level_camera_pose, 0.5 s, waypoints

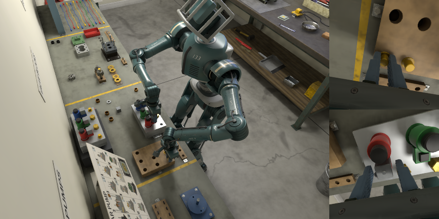R -58 1051 864, 0 100 0, -44 0 90, 42. L 32 1109 635, 1 100 1, -45 0 89, 14. Base. Camera 1160, 1 75 66, 100 -1 0
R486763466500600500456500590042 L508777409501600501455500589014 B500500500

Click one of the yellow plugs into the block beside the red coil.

R475751472 L507771412501600501455500589000
